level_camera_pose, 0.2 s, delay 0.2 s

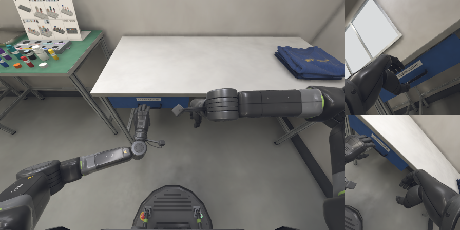R 91 423 284, 0 100 -5, -10 5 99, 29, tips 15 24 124, 21 69 125, 4 69 125, -12 69 122, -27 71 109. L -135 551 419, 0 56 83, 0 83 -56, 47, tips 15 -15 124, 21 -78 125, 4 -78 125, -13 -78 121, -27 -80 109. Base. Head 0 47. Camera 1298, 0 80 59, 100 0 0
R523606321500600495490505599029t500500500i500500500m500500500r500500500l500500500 L466638355500556583500583444047t500500500i500500500m500500500r500500500l500500500 B500500500 E500500

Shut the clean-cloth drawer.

R523606321500600495490505599030i500501500r499500500 L465634338500560580500580440047l500501500
